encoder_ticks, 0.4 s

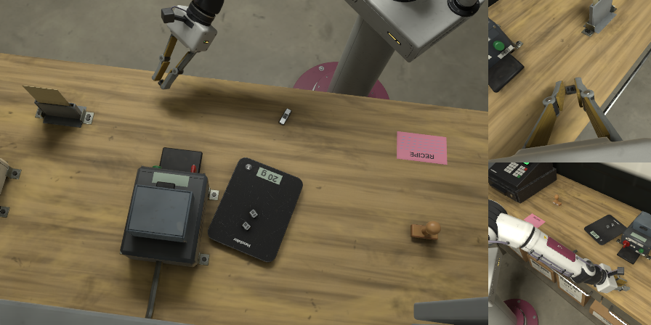R joints 14 42 92 -99 -14 -94, 764 -116 929, 72 6 -69, 9 -100 0, 21. Camera 966 442 1902, -22 -25 -94, -79 61 2
2204,2522,3092,923,1894,973,21

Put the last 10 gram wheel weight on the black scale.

2079,2453,3183,1008,1967,962,0
